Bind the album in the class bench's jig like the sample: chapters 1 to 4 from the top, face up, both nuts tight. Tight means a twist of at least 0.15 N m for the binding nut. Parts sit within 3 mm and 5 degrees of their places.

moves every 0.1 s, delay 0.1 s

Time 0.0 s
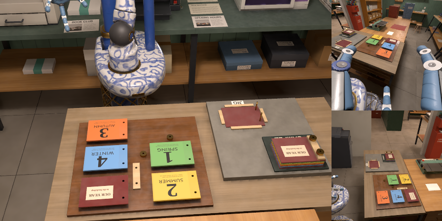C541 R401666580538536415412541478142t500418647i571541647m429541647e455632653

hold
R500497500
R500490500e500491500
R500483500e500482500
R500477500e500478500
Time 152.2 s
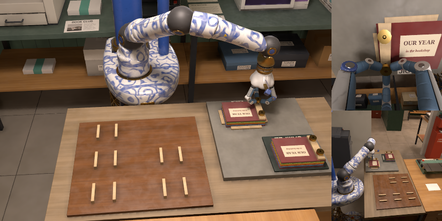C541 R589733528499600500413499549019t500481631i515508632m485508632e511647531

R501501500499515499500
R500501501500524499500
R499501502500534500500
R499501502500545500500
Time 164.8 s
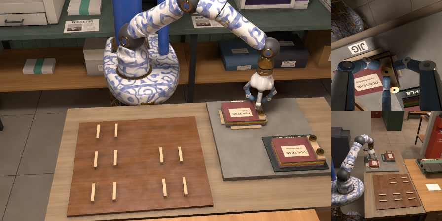C541 R590735528500600500579500438033t500475632i521512632m479512632e520638551

R499499500500442501500
R500499500500443501500
R500500500500443501500
R500501500500443500500
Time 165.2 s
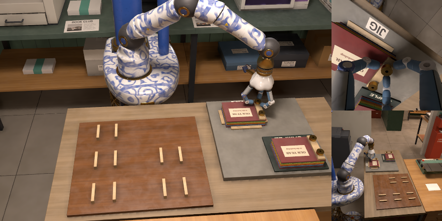C541 R590735528500600500599500511033t500475632i521512632m479512632e517639546

R500500500500443500500
R499499500500442501500
R499500500500442501500
R500501500500443501500e495510484
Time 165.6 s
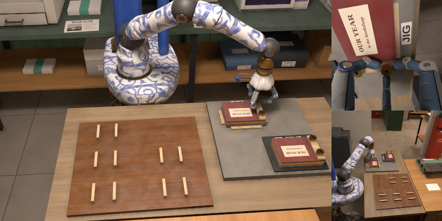C541 R590735528500600500545500589033t500475632i521512632m479512632e515641540

R500500500500443501500
R500500500500443500500
R500500501500442500500
R500500500500443501500
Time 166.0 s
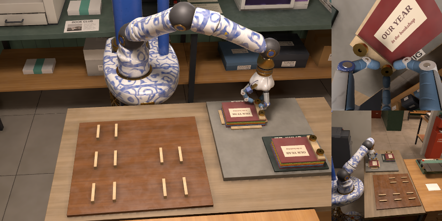C541 R590735528500600500461500592033t500475632i521512632m479512632e513645534

R500500500500443501500
R500500500500446500500
R499500500500466500500
R500500500500489500500
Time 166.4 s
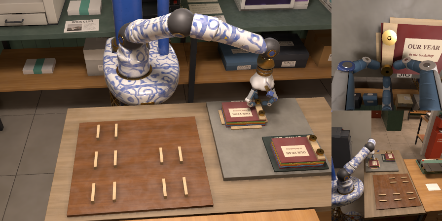C541 R590735528500600500405500531033t500475632i521512632m479512632e511649529

hold
hold
Rt500503500i498499500m502500500
R500499500500502500500t500505500i496498500m504498500
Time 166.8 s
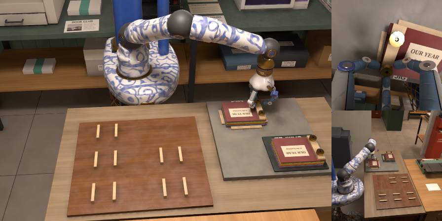C541 R590735528500600500402500521033t500475632i521512632m479512632e511650529

R500499500500505500500t500505500
R499499500500511500500t500504500i496498500m504498500
R499499501500529500500t500503500i496498500m504498500
R500500500500546499500t500500499i498499499m501499499
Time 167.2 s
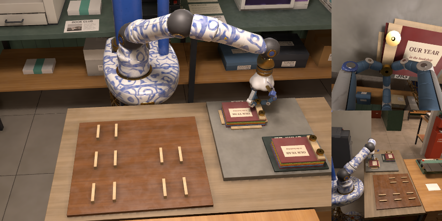C541 R590735528500600500406500535023t500481633i517510632m483510632e511649529

R500500500500554499500t500505496i492496495m507496495
R500499500500556499500t500509494i486493490m513492491
R500499500500555500500t500510494i486492490m513492491
R500499500500556500500t500508495i488493491m512493492
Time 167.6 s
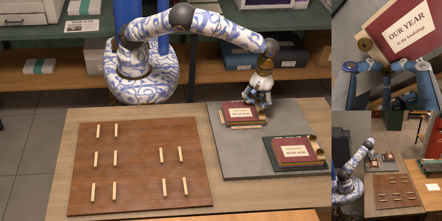C541 R590735528500600500461500592019t500482631i515508631m485509631e513645534

R500499500500556499500i489494492m510494493
R500498500500555499500t500507496i489495493m509494494
R500498500500555500500t500506496i490495493
R500499500500556500500i491496494m508495494
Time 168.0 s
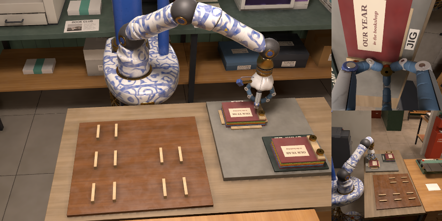C541 R590735528500600500543500590019t500482631i515508631m485509631e515642539

R499499500500556499500t500505497m508495495
R499499500500555499500i492496495m507495495
R500499500500556500500
R500499500500556500500
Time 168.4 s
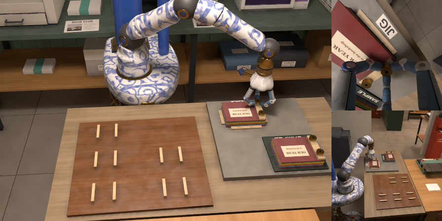C541 R590736528500600500596500528019t500482631i515508631m485508631e517640545

R500499500500555499500
R499498500500555499500
R499498500500555499500
R500499500500556500500
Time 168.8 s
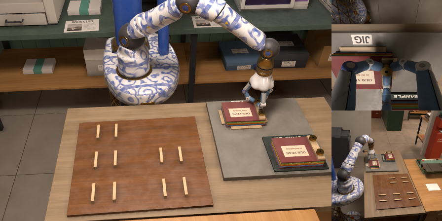C541 R590735528500600500590500456019t500482631i515508631m485508631e519638550

R500499500500556500500
R500499501500556499500
R500499501500556499500
R500499500500555500500
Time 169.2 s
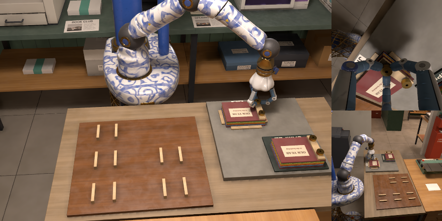C541 R590736528500600500526500403019t500482631i515508631m485508631e521638556

R500499500500556500500
R500498500499555499500
R500498500499555499500
R500499500500556500500
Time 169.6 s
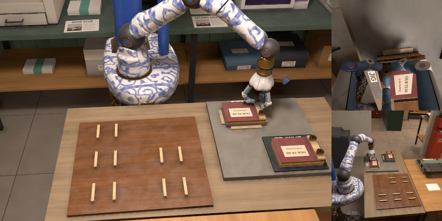C541 R590736528500600500437500422019t500482631i515508631m484508631e524638561

R500499500500556500500
R500499500500555500500
R500499500500555499500
R500499500500552500500
